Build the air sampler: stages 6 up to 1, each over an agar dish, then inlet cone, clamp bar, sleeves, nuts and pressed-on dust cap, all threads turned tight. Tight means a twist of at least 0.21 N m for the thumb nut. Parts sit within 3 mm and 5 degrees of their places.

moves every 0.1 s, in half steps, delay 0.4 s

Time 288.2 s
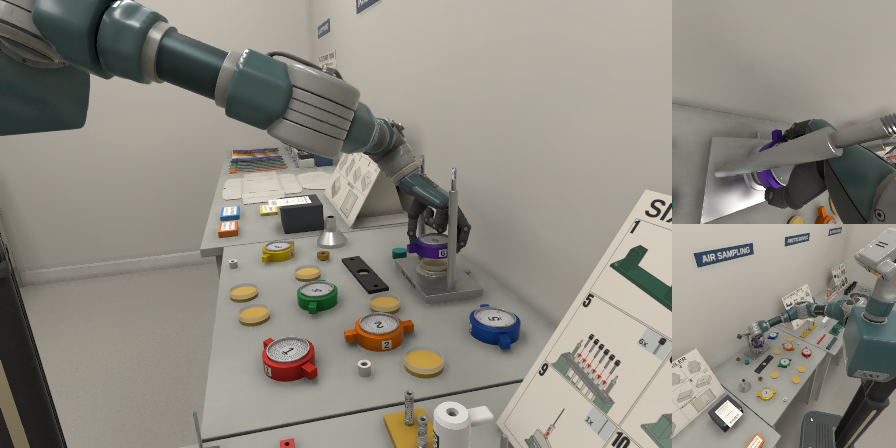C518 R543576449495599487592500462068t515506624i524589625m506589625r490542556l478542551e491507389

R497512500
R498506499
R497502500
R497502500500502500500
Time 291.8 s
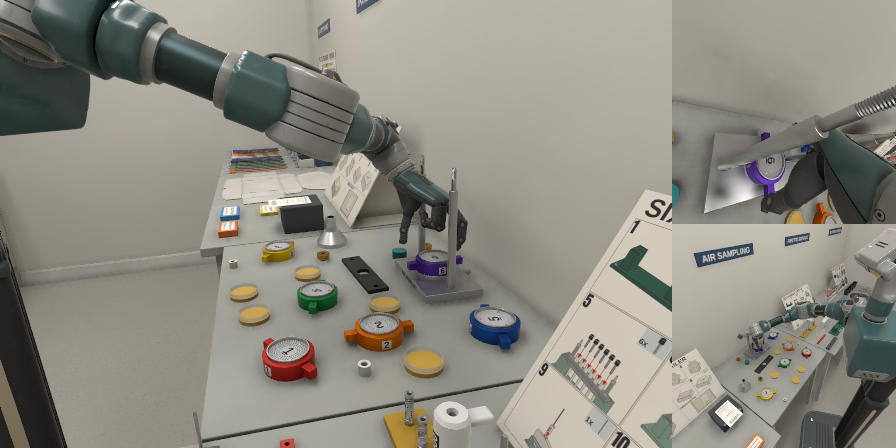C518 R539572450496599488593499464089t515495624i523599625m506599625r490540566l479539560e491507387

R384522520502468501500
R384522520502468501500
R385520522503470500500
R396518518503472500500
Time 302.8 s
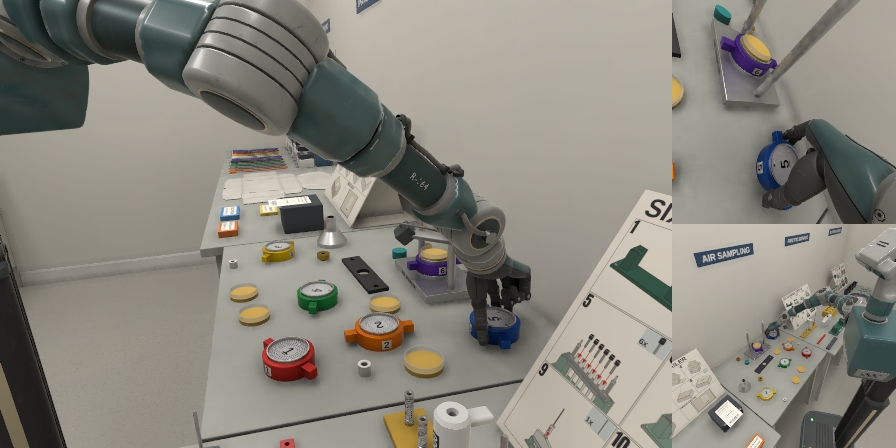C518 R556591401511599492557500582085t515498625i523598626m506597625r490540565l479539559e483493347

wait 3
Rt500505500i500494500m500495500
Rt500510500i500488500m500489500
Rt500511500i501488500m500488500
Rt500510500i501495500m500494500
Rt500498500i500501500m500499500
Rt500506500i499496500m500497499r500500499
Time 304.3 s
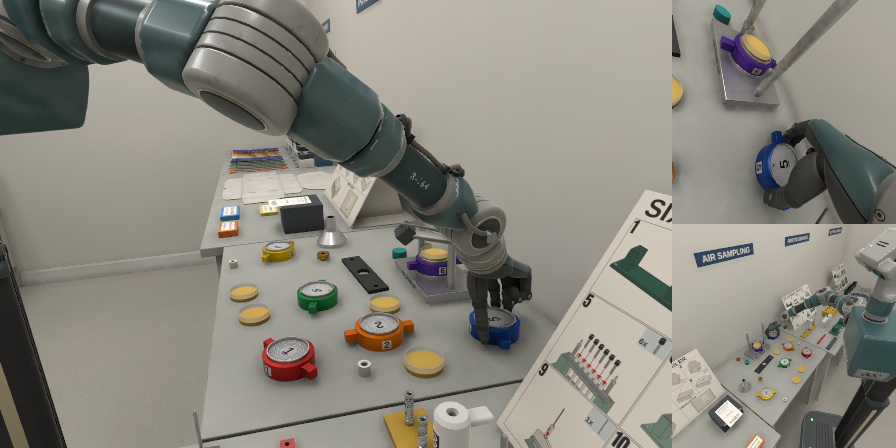C518 R556591401511599492557500582070t515504625i524588625m506588625r490540565l479539559e483493347

Rr500500497l500500498
hold
R496486502r500501497l500501498e503490500
R495468503
R488454508501506498500
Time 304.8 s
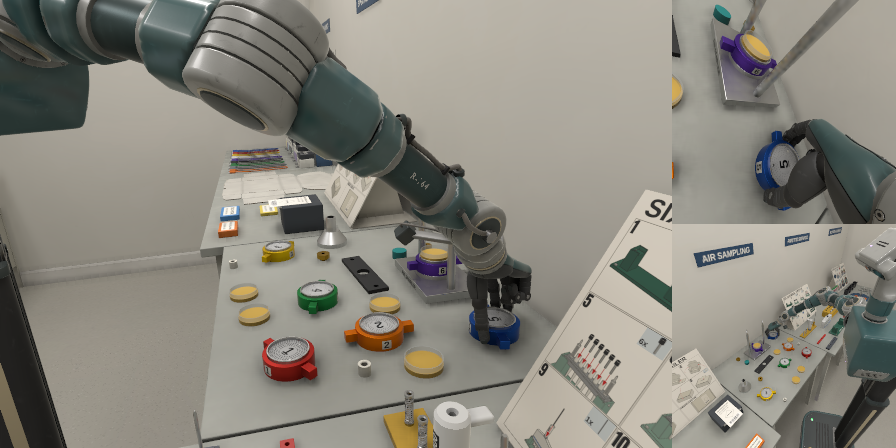C518 R556591401511599492557500582068t515504625i524587625m506588625r490540560l479539555e483493347

R474456514500512500500r500501499l500501499
R464460519500516500500
R460462521500516500500
R457466521500518500500r499501499l500501499
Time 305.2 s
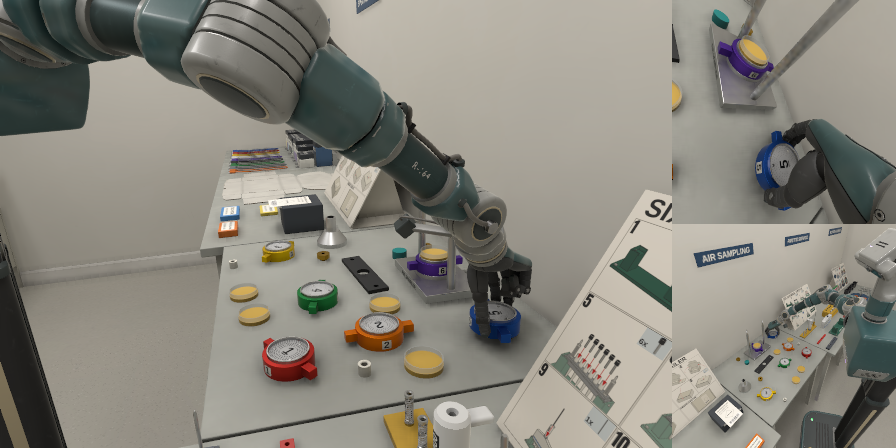C518 R556587401511599492558500582068t515504625i524587625m506588625r490541557l479540552e483490347

R448474529500526500500e483510480
R437482535500532500500e483518483
R434486538498536499500e489518491
R424484550498544499500
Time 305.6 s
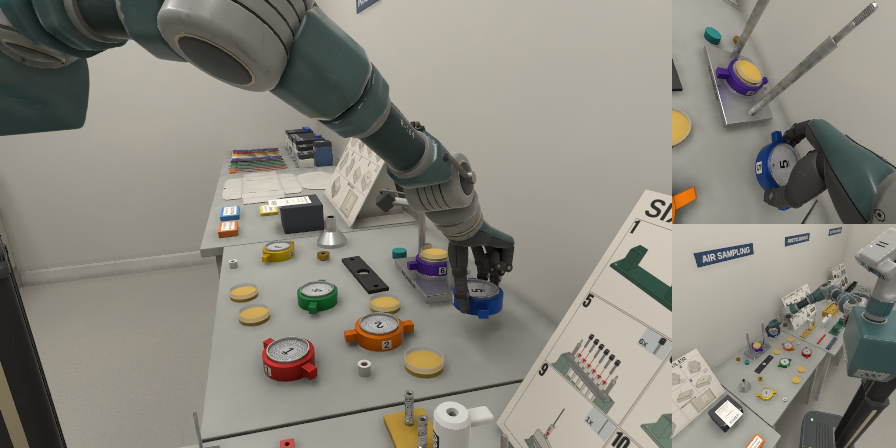C518 R549579404510599491566500575068t515504625i524587625m506588625r490542557l478541552e482483342

R412482564500552500500
R423480584500554500500
R447480600500554500500
R485482612500554500500e549558617
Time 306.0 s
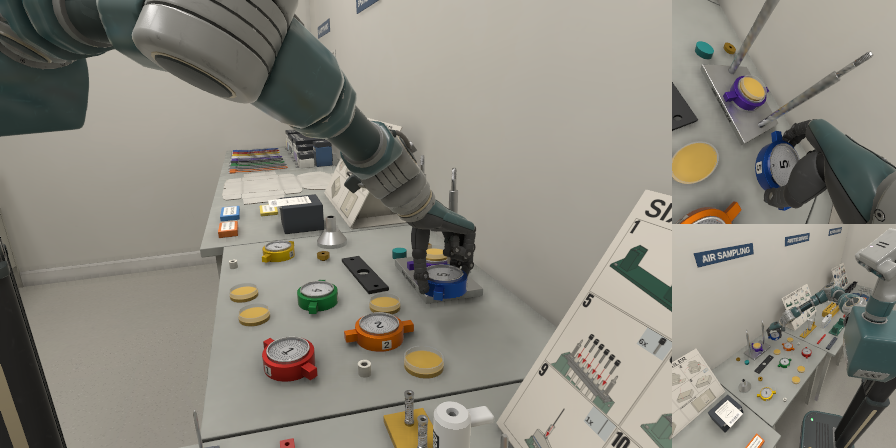C518 R536575412508599488582500557068t515504625i524587625m506588625r490542556l478542551e478485338

R520484611500552503500e546548633
R550486589499552502500e534536625
R565490560500552500500e521526609
R567494532500548500500e513514586
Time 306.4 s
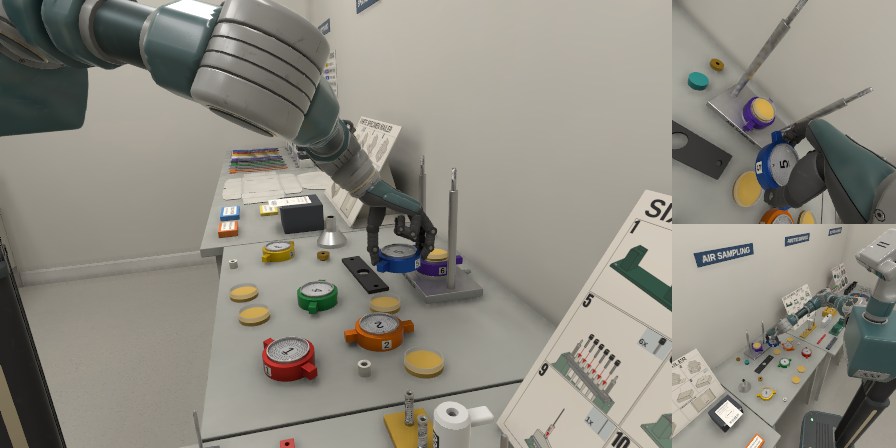C518 R522571430503599487598499521068t515504625i524587625m506588625r490542556l478542551e484495349

R559496517500540500500
R545496510500530500500
R529498507500518500500
R513498503500508497500
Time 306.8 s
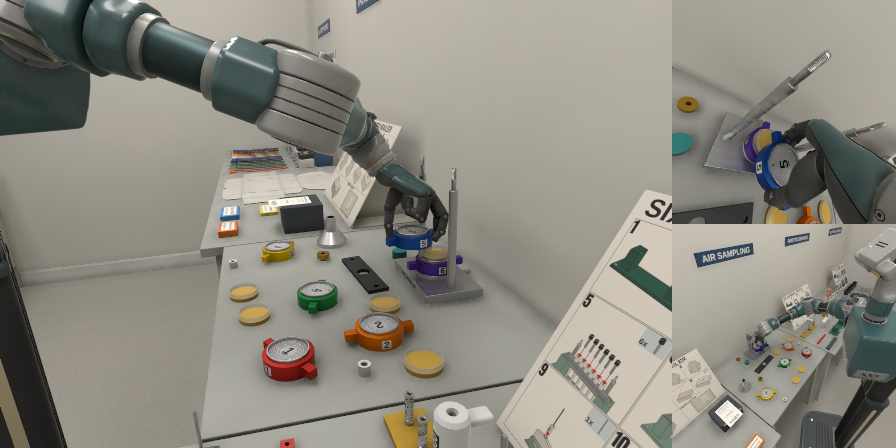C518 R534569447497599486598500482068t515504625i524587625m506588625r490542556l478542551e491503375

hold
hold
R498498499500500500500
hold
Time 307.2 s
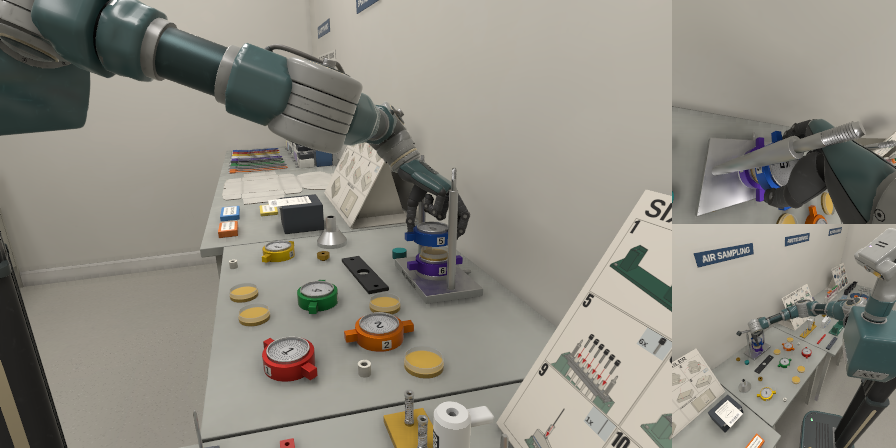C518 R543569449494599487593501463068t515504625i524587625m506588625r490542556l478542551e492504387

R499504502
R500516503500502500500
R502526501500504500500
R500530500
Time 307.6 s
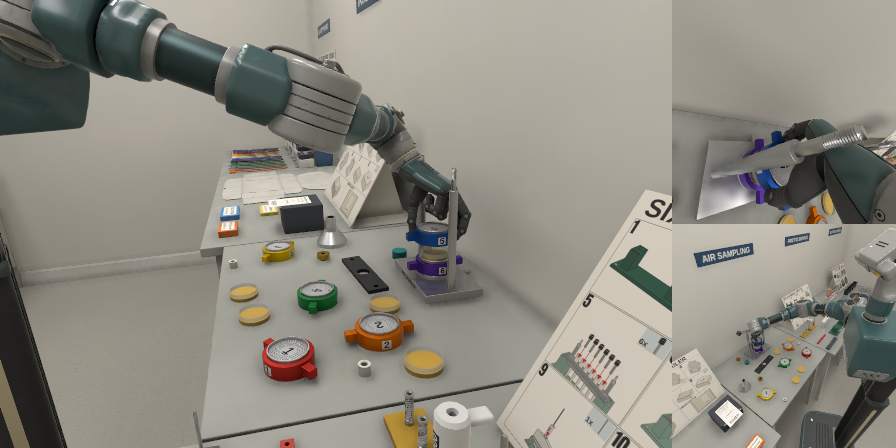C518 R543569449495599487593500462068t515504625i524587625m506588625r490542556l478542551e492505387

R497528500
R497522500
R497514500
R497510500
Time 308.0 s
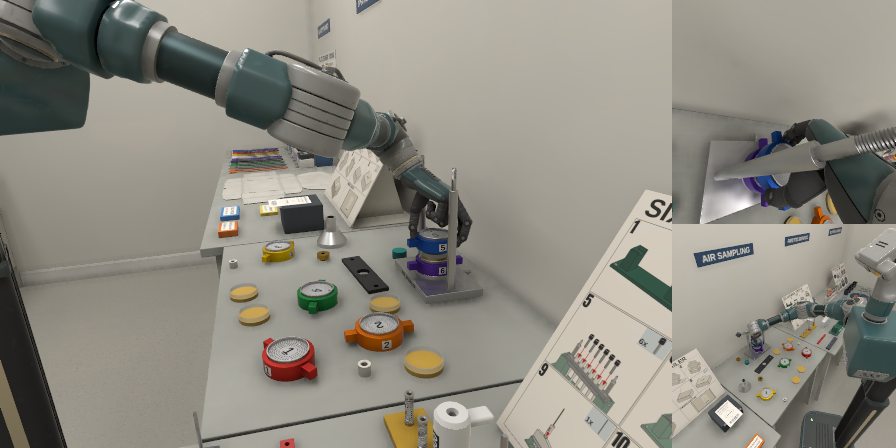C518 R544573449494599487592500461068t515504625i524587625m506588625r490542556l478542551e492506389

R497506500
hold
hold
R497500500t501512500i500494500m500494500
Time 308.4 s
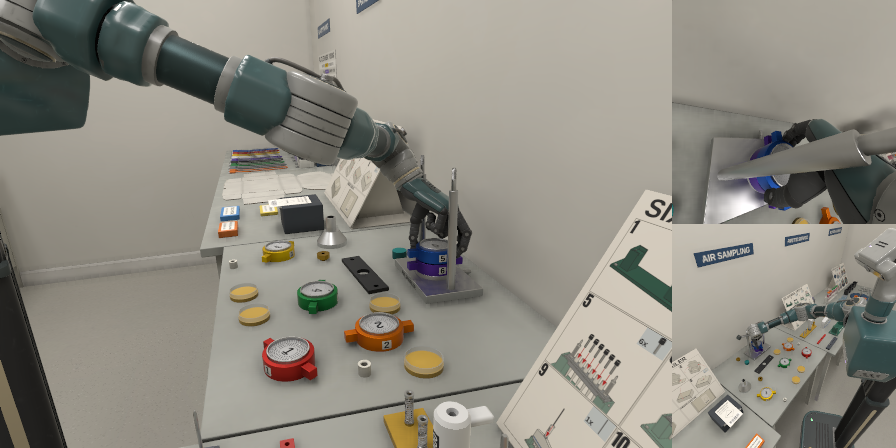C518 R544578449494599487592500461068t515504625i524587625m506588625r490542556l478542551e491508390

R497498500t500501500i500499500m500499500
Rt500499500i500501500m500501500
R497494500t500499500i500502500m500502500
R497478500t500499500i500502500m500502500
R493456499500498500500t500498500i500503500m500503500
R470438495500484500500t500492500i500509500m500509500r500498502l500499501e512470460
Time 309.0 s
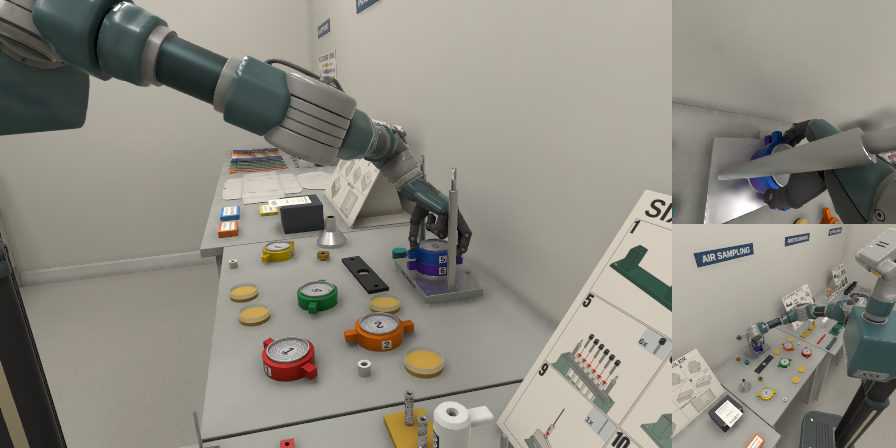C518 R544578449494599487592500461070t515503625i524588625m506588625r490542556l478542551e491509391

R447434491500468500500i500509500r500498506l501498505
R425456485500456500500t500496500l500498503
R410484485500446500500l501498505
R400504487500442500500r500500502l500500503
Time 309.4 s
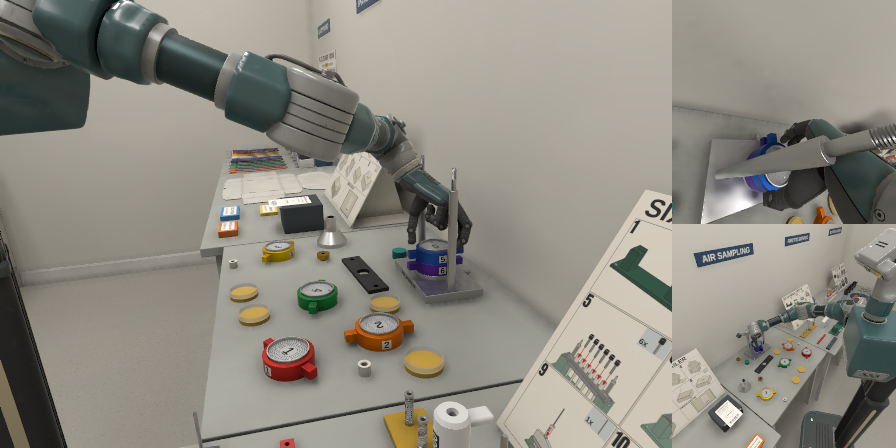C518 R543572449495599487593500463075t515501625i524591625m506591625r490542556l478542551e491507389

R397510490500444500500r500500502
R395514493502444501500r500500502l500500502e483486440
R393518494504444501500r500500502e482486444
R393520494503444503500r500500502e481490449
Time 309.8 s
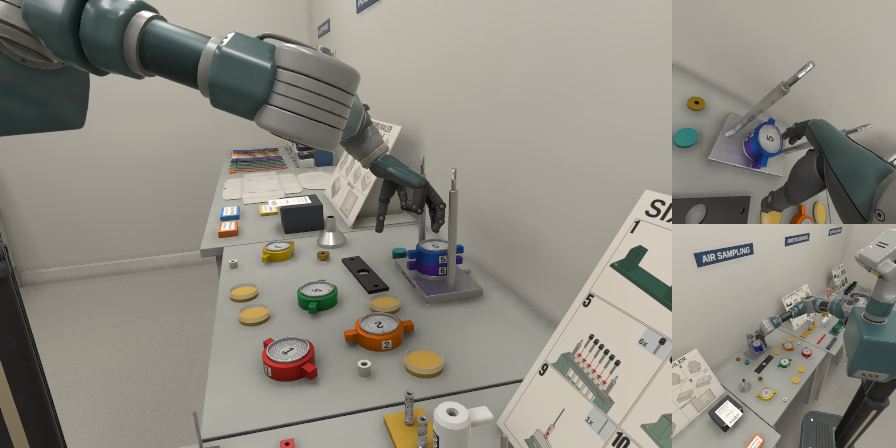C518 R526565446500599486600500497089t515495625i524599625m506599625r490540562l478539556e491502373

R393520494502442501500r500500502l501500501e481494454
R392520496502442501500e482496460
R391522494503444503500l501500501e482496466
R392520496503444503500
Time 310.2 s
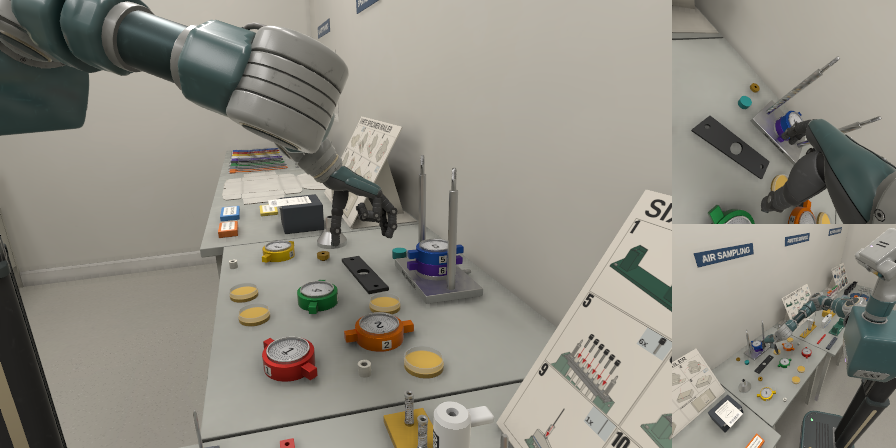C518 R504569444505599489593500538089t515495625i524599625m506599625r490540564l478539558e488500360

R393520494500444503500
R393520494500444503500
R396520494500446503500
R408518496500452503500
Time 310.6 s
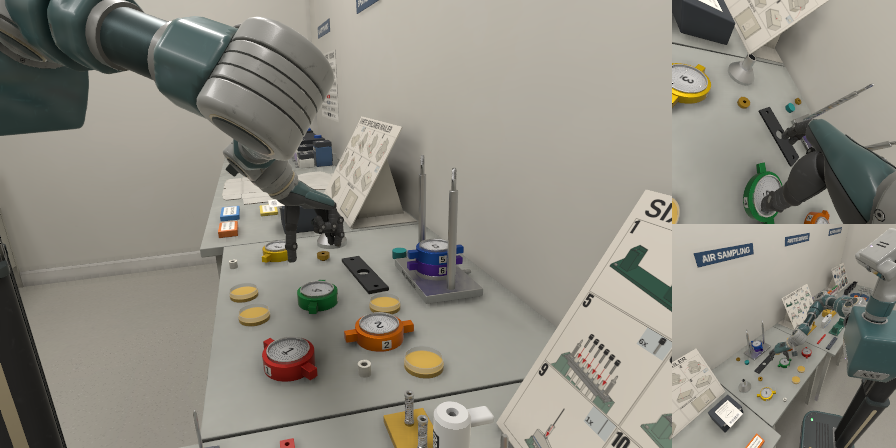C518 R481573443508599493569500573089t515495625i524599625m506599625r490540566l479539559e484499352

R422516498500458503500
R443512498500470503500
R463506497500482503500
R482502500502492501500e504494501
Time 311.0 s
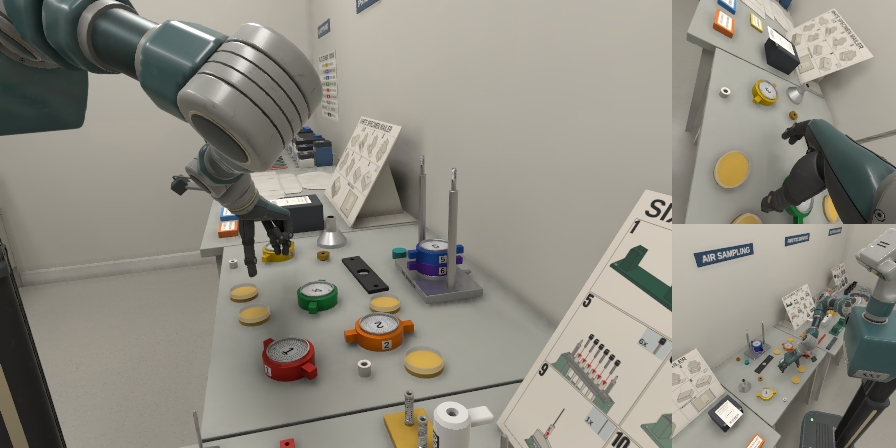C518 R459577441508600497534500594089t515495625i524599625m506599625r490540566l479539559e481501349

Re504494501
R499500502500500500500
hold
R497500500t500502500i500497500m500498500
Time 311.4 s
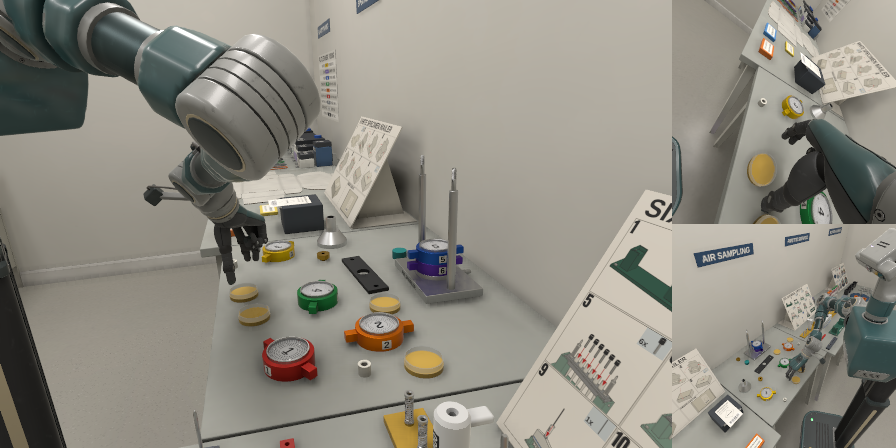C518 R448579441507600499515500599089t515495625i524599625m506599625r490540566l479539559e481503349

R497506500t500507500i500495500m500495500
R497514500t500509500
R499520502t500503500i500495500m500495500
R499522502t500503500i500495500m500495500
R499520502t500500499i500499500m500499500
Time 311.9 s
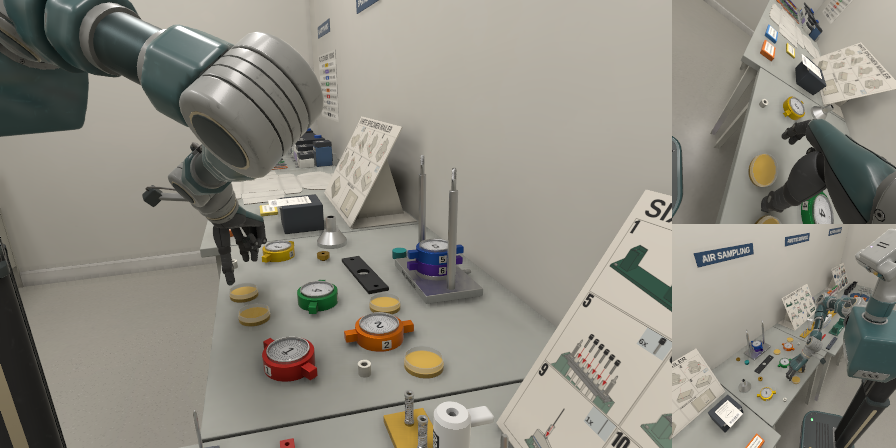C518 R448579441507600499514500599088t515495625i524598625m506598625r490540566l479539559e481502350

R497520500t500508500i500497500m500497500r500500499l500500499
R497520500t500501500i500499500r501500500l500499500
R497520500t500506500i500495500m500495499r500500499l500500499
R499520502t500498500i500499500m500499500r500500501l500500501
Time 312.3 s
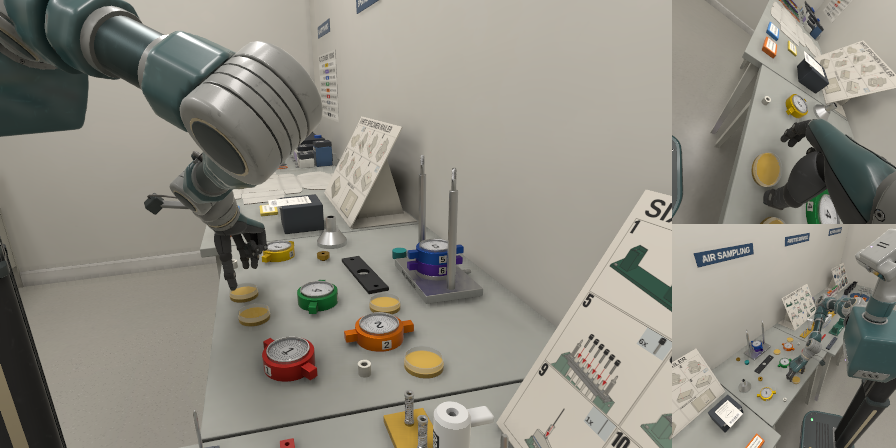C518 R448583441507600499514500599075t515502625i524591625m506592625r490540566l479539559e481504350

R499520502
R498518499i500502500
R498514499
R497508500
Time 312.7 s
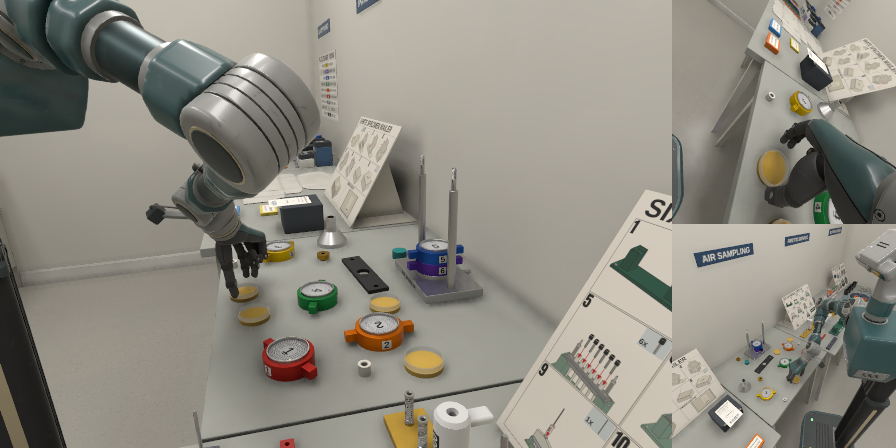C518 R448587441507600499514500599068t515506625i524589625m506589625r490540566l479539559e480506351

hold
Rt500499500
hold
R497502500t500502500i500498500m500497500
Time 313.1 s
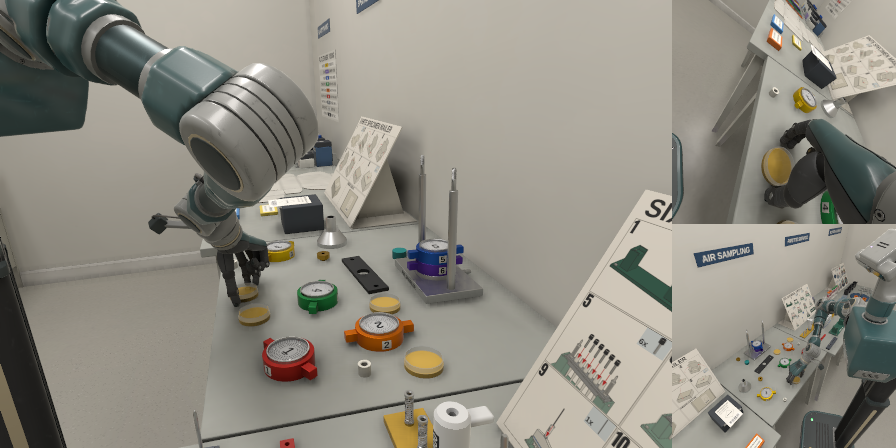C518 R448591441507600500514499599069t515505625i524588625m506589625r490540566l478539560e480508351

R498496499t500507500i500492500m500492500
R497488500t500511500i500488500m500488500
R497488500t500510500m500490500
Rt500503500i500495500m500495500
Ri500499500m500499500
Rt501506499i500498499m500498499r500500498l500500499
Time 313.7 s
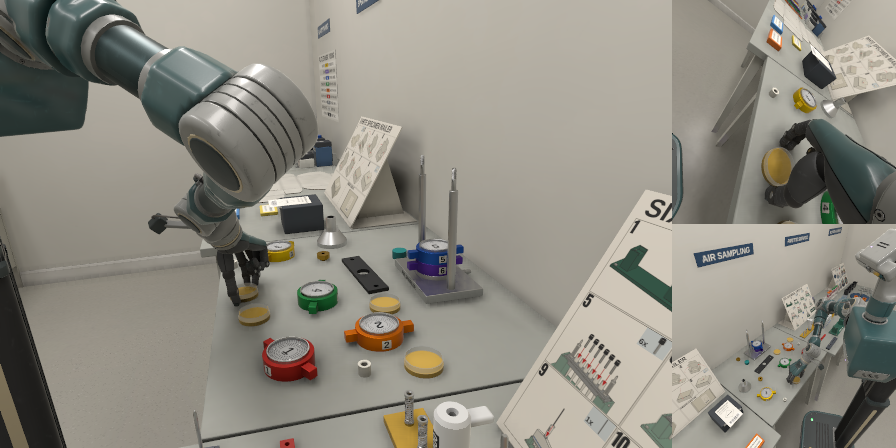C518 R448591441507600500514500599060t515508625i524584625m506584625r490540566l478539560e480508351

Rt501512498i500496499m500496498r500500497l501500497
R499496502t501513498i500495499m500495498
R499482502t500513499i499492500m500492499r500500497
R504462501500502500500r500500497l501500497
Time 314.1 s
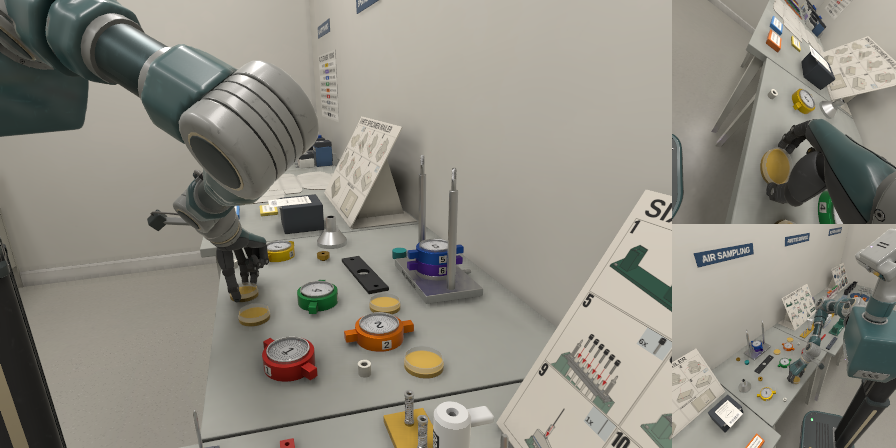C518 R448590441507600499514500599051t515512625i524578626m506578626r490540566l478539560e480507351

R528442501500510500500i499492499
R557432502500520500500r500500497
R584444504500528500500t501514498r500500497l500500498e509448484
R604462506500536500500
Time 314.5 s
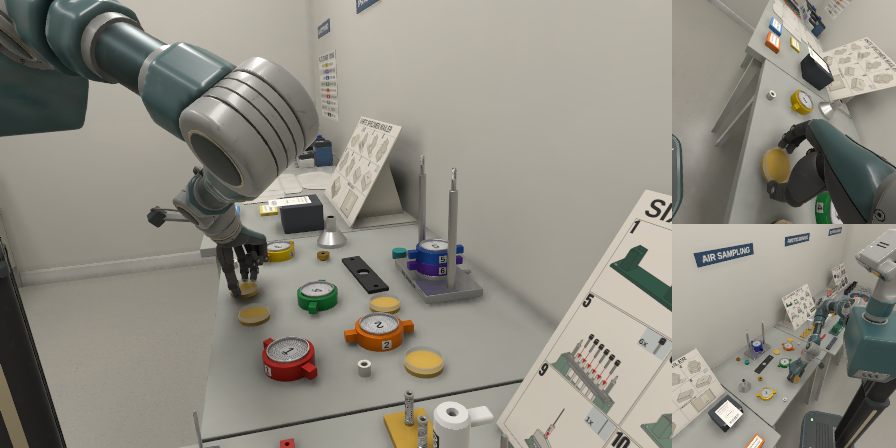C518 R448587441507600499514500599049t515514624i524577625m506578625r490540563l479539557e480507351

R615474505500540500500i500494499r500501497l500500498
R615478505500540500500
R615478505498538499500
R615478505498538499500r500501499l500501499
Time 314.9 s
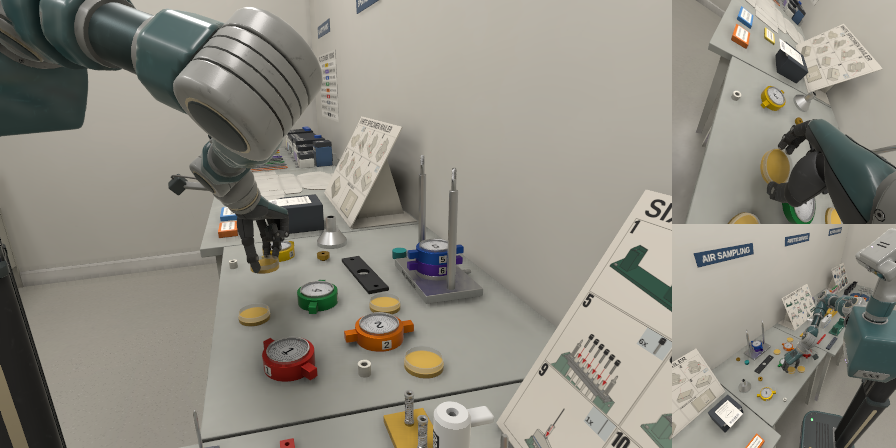C518 R463575442506600498530500595048t515513624i524576625m506577625r490540559l479539554e482498347

R615478505501540498500
R614478507501540498500e515490519
R614480507501536498500r499501499l500501499e517492526
R614480510500534500500e519496533
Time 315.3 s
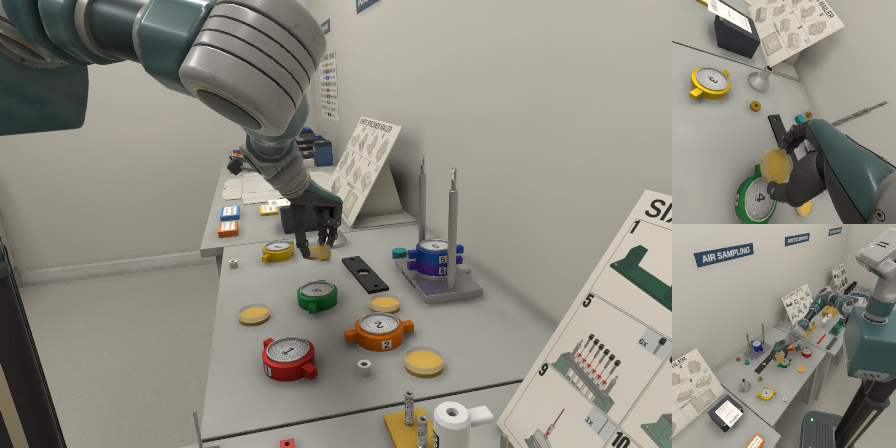C518 R488571443505600496557501582048t515513624i524576625m506577626r490541557l479539552e483493347

R613486511498526499500e519498536
R607488514500518497500
R594492514501512498500
R576494513
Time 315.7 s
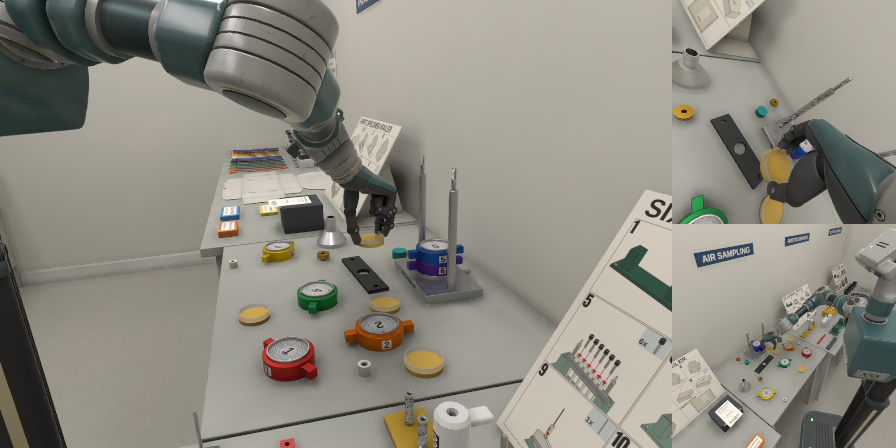C518 R514567444504600495577500563048t515513624i524576625m506577626r490542556l478541551e486491351

R553496509
R533498508
R514498505
hold
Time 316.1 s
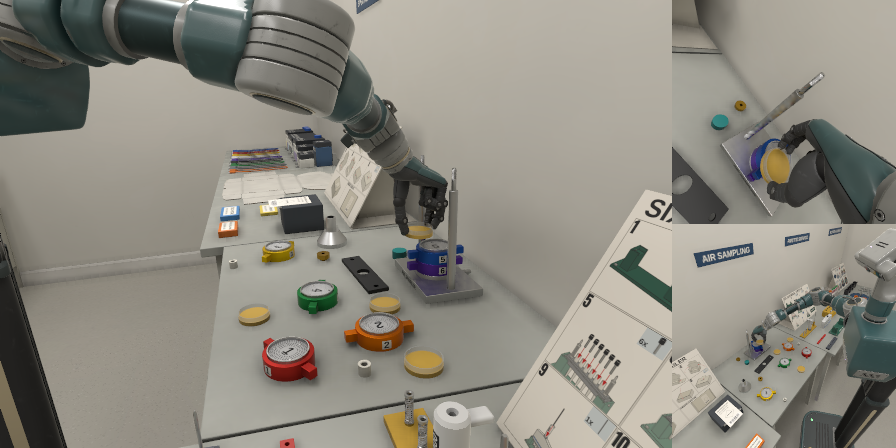C518 R537565447503600494585501553048t515513624i524576625m506577626r490542556l478541551e490491359

hold
hold
hold
hold
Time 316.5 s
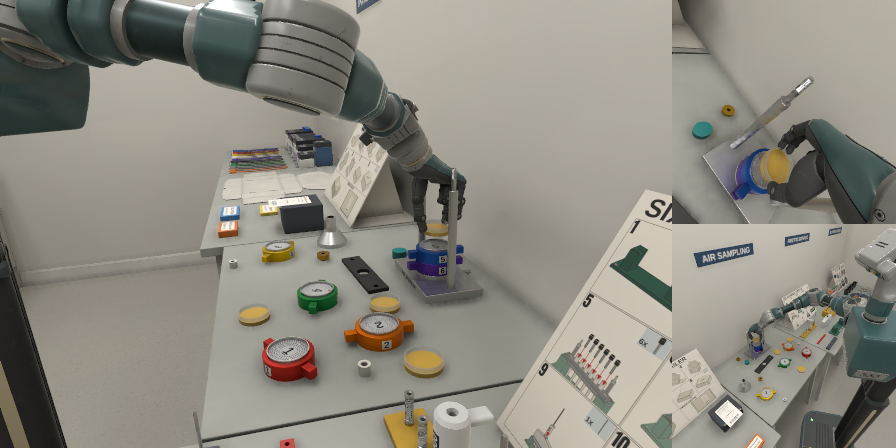C518 R543565449503600494585500553048t515513624i524576625m506577626r490542556l478541551e491492364

R497500500
R497500497
hold
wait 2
R496510502
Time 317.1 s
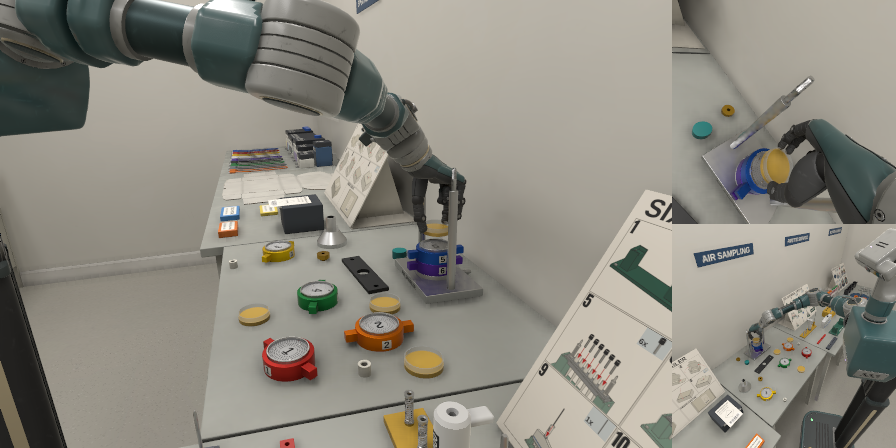C518 R543565449504600494585500553048t515513624i524576625m506577626r490542556l478541551e491492363

R495520503
R495524503
R496522502
R497518500
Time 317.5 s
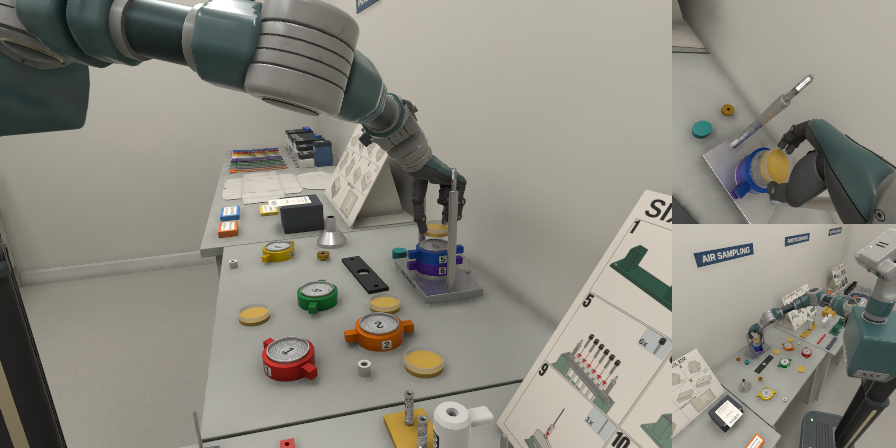C518 R543565449504600494585500553048t515513624i524576625m506577626r490542556l478541551e491492363

R497514500
R497510500
R497506500
R497502500
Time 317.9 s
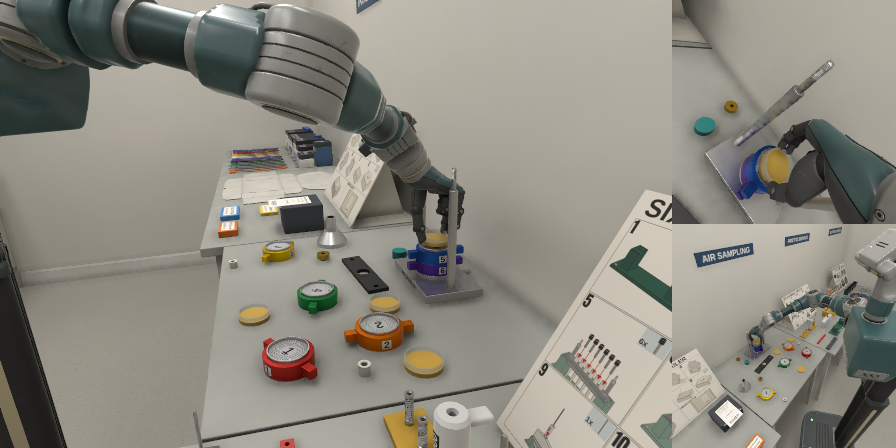C518 R543571449504600494585500553048t515513624i524576625m506577626r490542556l478541551e491494364

R497502500t502514499i498494500m500493498r500501500l500501500
hold
hold
Rt501507499i500497499m500497499
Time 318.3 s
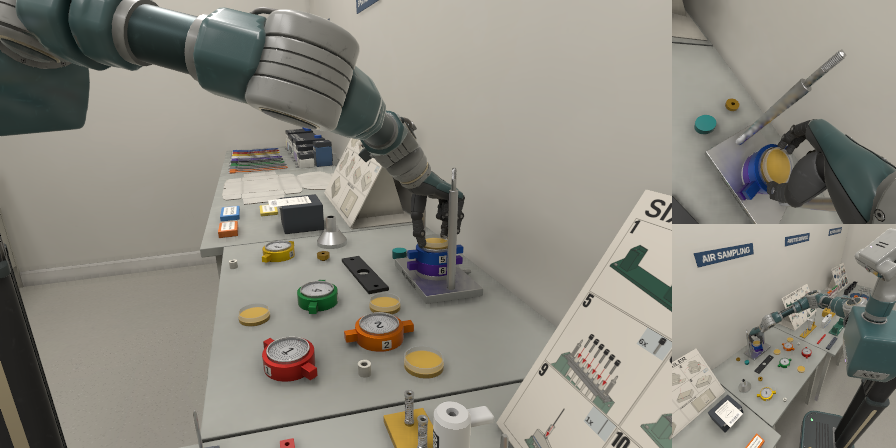C518 R543572449504600494585500553048t515513624i524576625m506577626r490542556l478541551e491495365

Rt500500499i501500500m500500501r500499500l500499500
Rt500499500i501501500m500501501
Rt500499500i500502500m500502500
Rt500498500i500502499m500502499
Rt500498500i500503499m500503499
Rt500493500i500509500m500509500r500499502l501500501
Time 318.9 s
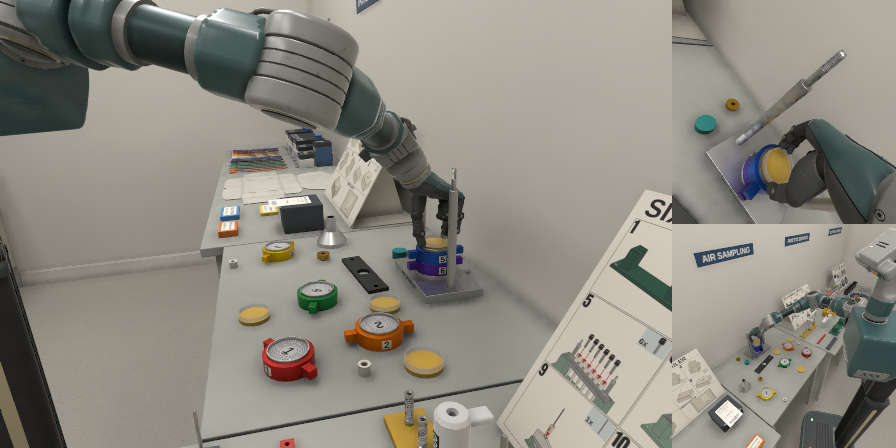C518 R543573449504600494585500553050t515512624i524577625m506577625r490542556l478542551e491496365

Rt500488500i500514500m500514500r500499506l501498505
Rt500484500i500516501m500517500r500500505l501499504
Rt500484499i500514501m500517500r500500504
Rt500490499r500500502l500500502
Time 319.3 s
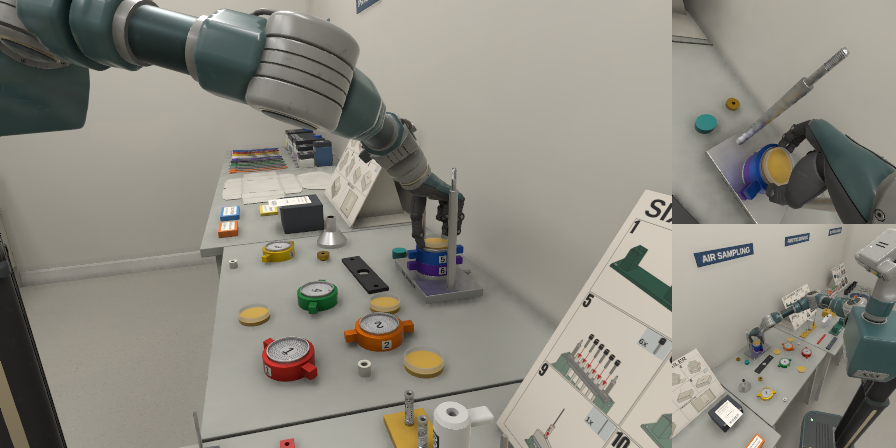C518 R543573449504600494585500553054t515510624i524579625m507580625r490542556l477541551e491496365

Ri500506499r500500502
Rr500500502
Rr500500502l501500502
Rr500500502
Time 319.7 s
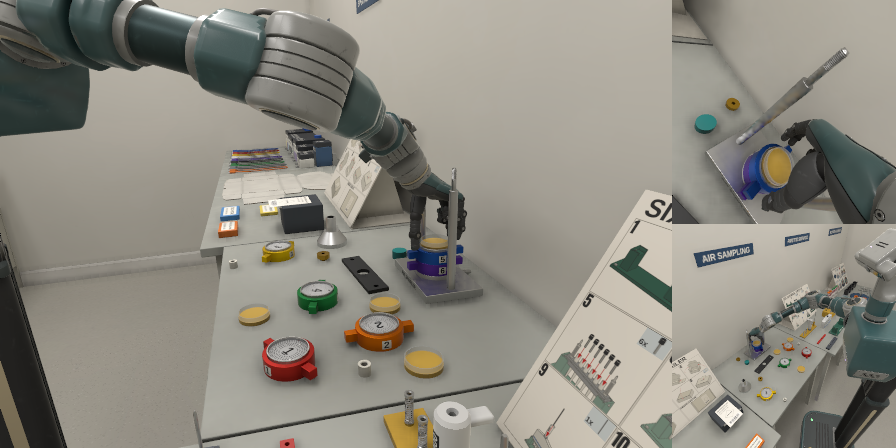C518 R543573449504600494585500553089t515494624i524598626m507598625r490541561l478540555e491496365

Ri500503499r500500502
R497488500l500500502
R497470500
R486452498498492499500
R466440494498478499500e495464463
R448454486498464499500
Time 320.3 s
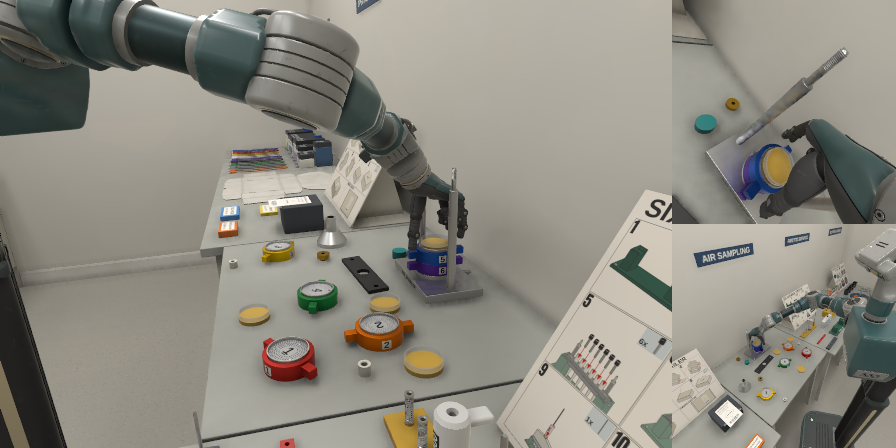C518 R543573449504600494585500553096t515490623i524601626m507604625r490541565l479540558e491496365

R434486482497454497500
R428514479497448497500
R425524479497446497500
R426526481497446497500
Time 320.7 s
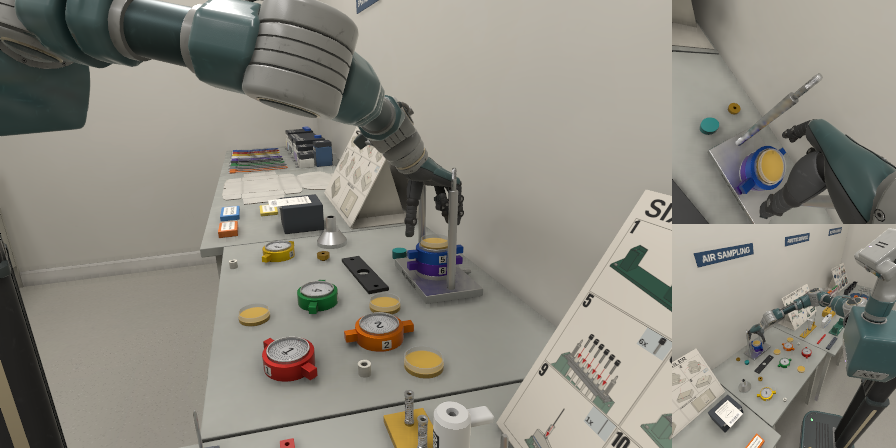C518 R540564448505600494581500559096t515490623i524602626m507604625r490541566l478540560e491491361

R425528479497446497500
R425526479498446499500
R425526479500446497500
R425526479500448497500
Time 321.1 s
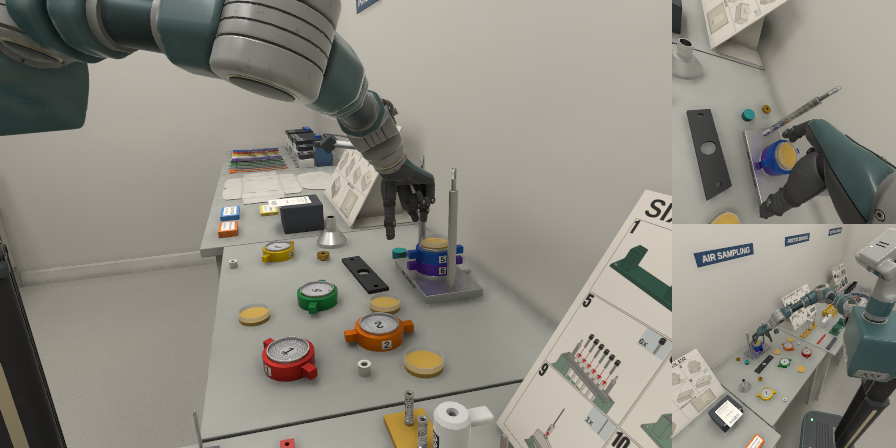C518 R526564444509599495554499584096t515490623i524602626m507604625r490541566l478540560e487487351

R425526479498448496500
R426526481498446496500e495490490
R428526479500446497500e497494495
R434522482500450497500e495500493
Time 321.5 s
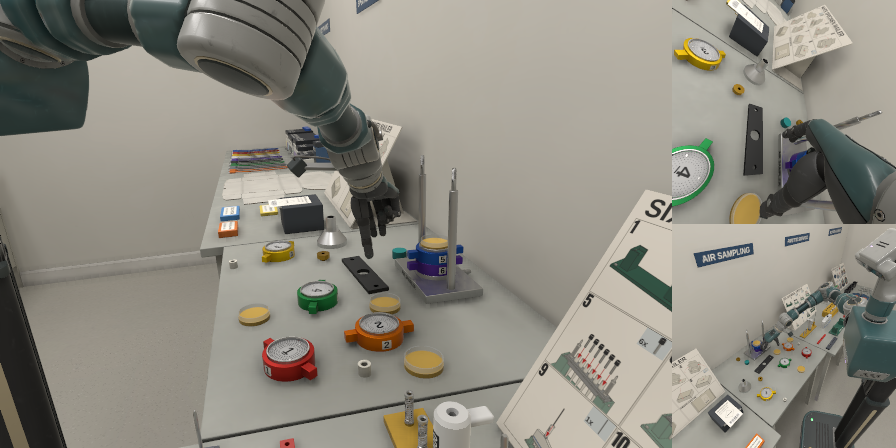C518 R510570439513599498517500599096t515490623i524602626m507604625r490541566l478540560e483485345

R441520483500458497500e495502493
R454514489501468498500
R468510494501478498500
R480506496500486500500
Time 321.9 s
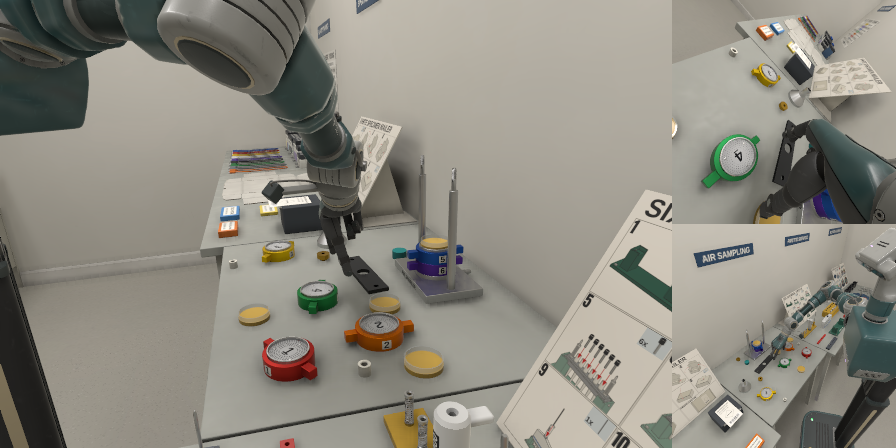C518 R495576435515599503478500598096t515490623i524602626m507604625r490541566l478540560e482484342

hold
hold
hold
R497514500t500505501i500497500m500495500
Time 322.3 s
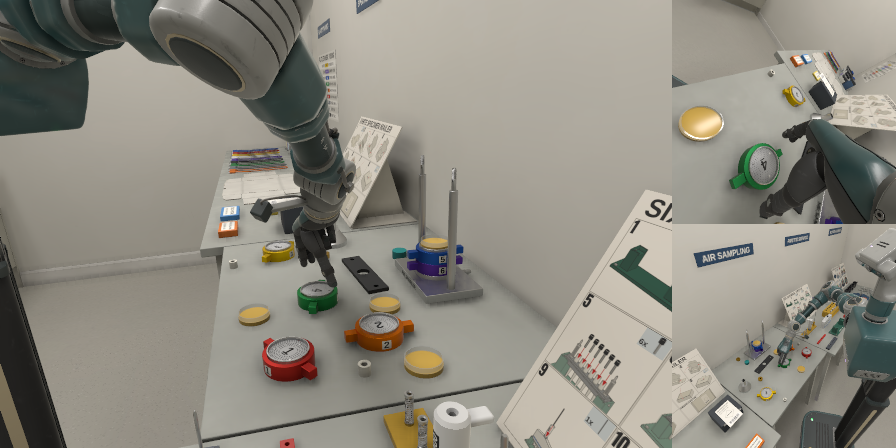C518 R486579432515598508455500589096t515490623i524602626m507604625r490541566l478540560e481485341

R496530502i500497500
R496540502i500498500
R497542500i500502499
R497534500i500504498
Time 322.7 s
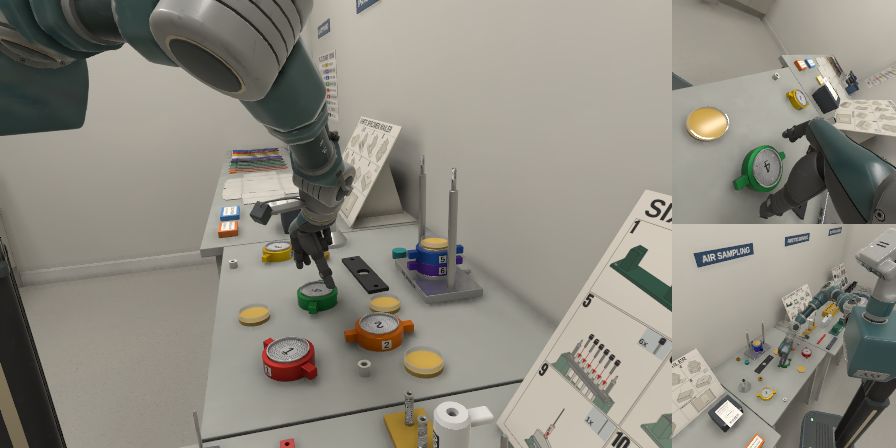C518 R485580431515599508453500588096t515490623i524602626m507604625r490541566l478540560e481485341

R497522500i500505498
R496510502t500505501i500507498m500498500l501500499
Rt501500500m499500500l501500500
Ri501503498
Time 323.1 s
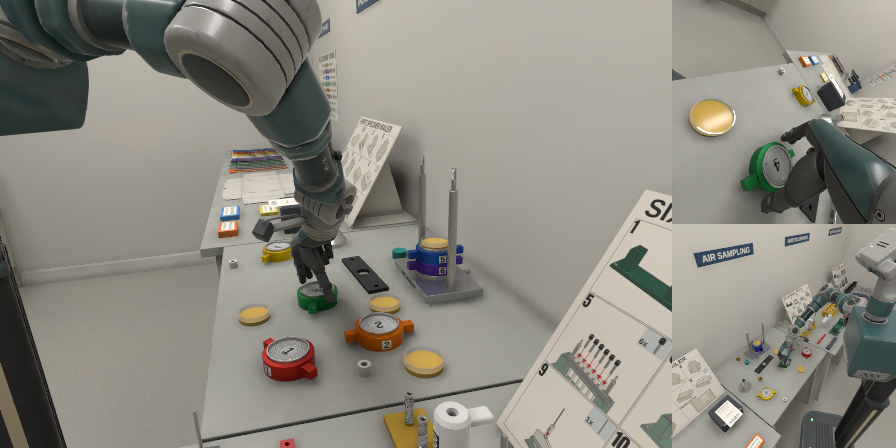C518 R485587431515599508453500588087t515495624i523595627m507599625r490541566l478540560e482489344

Rt500498500i501502499m500501500
Rt500502500i500499499m500498500
Rt500508500i500496498m501492500
Rt500511500m500488500
